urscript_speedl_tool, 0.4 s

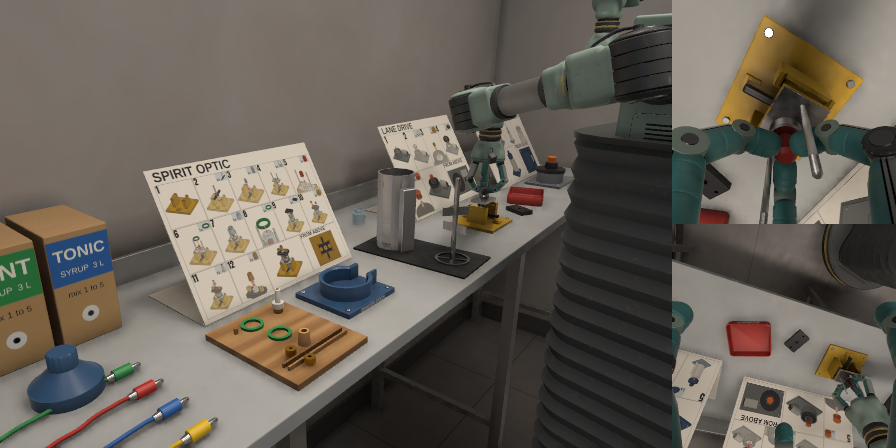R 739 87 1452, 0 100 0, -79 0 -61, 142, tips 0 -82 147, 71 41 147, -71 41 147. L 422 364 1369, 0 100 0, -94 0 -34, 10, tips 0 14 132, 11 -5 132, -12 -6 132. Base. Camera 458, 0 32 95, 100 1 0

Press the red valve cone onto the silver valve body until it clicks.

speedl(in_tool([0.000, 0.000, 0.000, 0.00, 0.00, 0.00]), a=5) # right
rq_move(0) # right
set_thumb([0.000, 0.000, 0.000]) # right
set_index([0.000, 0.000, 0.000]) # right
set_middle([0.000, 0.000, 0.000]) # right
speedl(in_tool([-0.002, 0.002, 0.010, 0.03, -0.03, 0.00]), a=5) # left
rq_move(255) # left
set_thumb([0.000, 0.000, 0.000]) # left
set_index([0.000, 0.000, 0.000]) # left
set_middle([0.000, 0.000, 0.000]) # left
set_base([0.000, 0.000, 0.000])
